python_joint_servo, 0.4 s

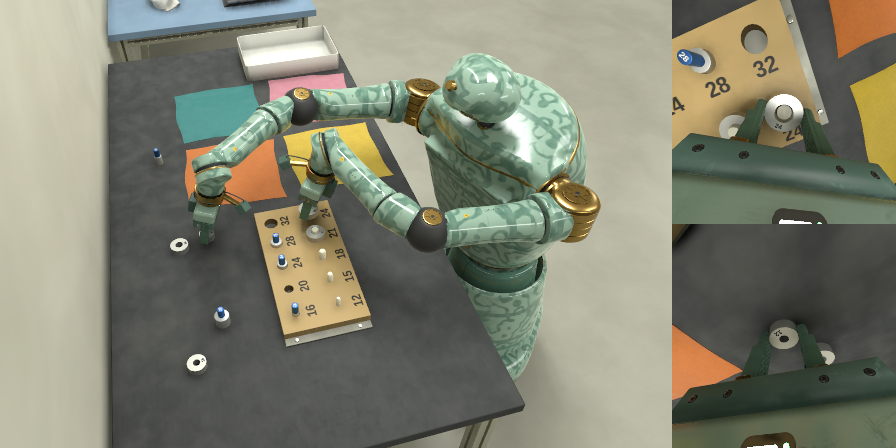R joints 119 27 -105 50 -117 97 -147, 749 -305 17, 16 -12 -98, 64 77 1, 35. L joints 113 -17 -80 68 114 -104 64, 517 -204 56, 14 -21 -97, -81 -58 1, 46. Torso joints 122. Base. Camera 1055 689 1078, -40 -57 -72, -82 57 0
right.servo_j([2.082, 0.468, -1.830, 0.864, -2.034, 1.685, -2.570])
right.gripper.move(0.035)
left.servo_j([1.970, -0.302, -1.401, 1.191, 1.991, -1.821, 1.115])
left.gripper.move(0.046)
torso.move(0.122)
base.move(0.000, 0.000, 0.000)

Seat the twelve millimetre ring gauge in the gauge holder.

right.gripper.move(0.025)
left.servo_j([1.951, -0.300, -1.413, 1.197, 1.968, -1.806, 1.111])
left.gripper.move(0.037)
